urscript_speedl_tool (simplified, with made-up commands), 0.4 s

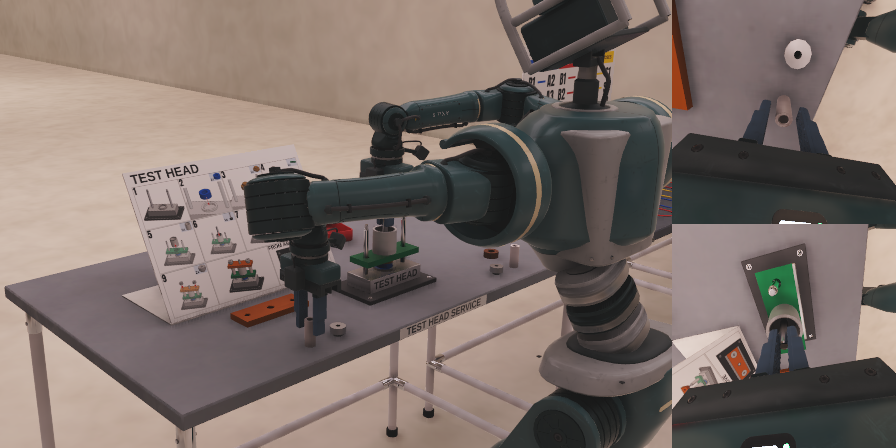R 104 482 1584, 0 100 0, 67 0 -74, 11. L -43 587 1296, 0 100 0, 67 0 -74, 35. Base. Camera 628, 0 30 95, 100 0 0

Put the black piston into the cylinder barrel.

right: speedl(in_tool([0.000, 0.000, 0.003, 0.01, 0.00, 0.00]), a=5)
right: rq_move(191)
left: speedl(in_tool([0.001, -0.002, 0.003, 0.00, 0.00, 0.00]), a=5)
left: rq_move(255)
set_base([0.000, 0.000, 0.000])
